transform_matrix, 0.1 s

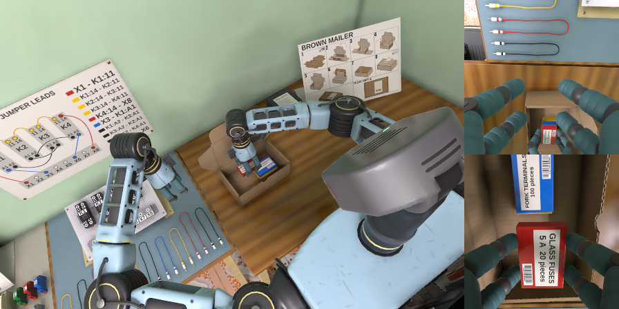R 511 20 107, -1 -1 -100, -100 0 1, 40, tips 19 -28 131, 19 29 131, -19 29 131, -19 -28 131. L 483 267 250, 0 -13 -99, 100 2 0, 30, tips 19 23 131, 19 -23 131, -19 -23 131, -19 23 130. Base. Camera 3 222 888, 59 -18 -79, -50 -85 -18
right matrix: 0.002 -1.000 -0.011 0.511 -1.000 -0.002 -0.008 0.020 0.008 0.011 -1.000 0.107; gripper: 0.040; thumb: 0.019 -0.028 0.131; index: 0.019 0.029 0.131; middle: -0.019 0.029 0.131; ring: -0.019 -0.028 0.131
left matrix: -0.021 1.000 0.004 0.483 0.991 0.021 -0.134 0.267 -0.134 0.001 -0.991 0.250; gripper: 0.030; thumb: 0.019 0.023 0.131; index: 0.019 -0.023 0.131; middle: -0.019 -0.023 0.131; ring: -0.019 0.023 0.130
base: 0.000 0.000 0.000

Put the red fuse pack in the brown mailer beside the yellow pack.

right matrix: 0.027 -1.000 -0.002 0.519 -1.000 -0.027 -0.001 0.045 0.001 0.002 -1.000 0.062; gripper: 0.025; thumb: 0.019 -0.022 0.130; index: 0.019 0.019 0.129; middle: -0.019 0.020 0.129; ring: -0.019 -0.019 0.129
left matrix: -0.021 1.000 0.004 0.483 0.991 0.021 -0.135 0.267 -0.135 0.001 -0.991 0.251
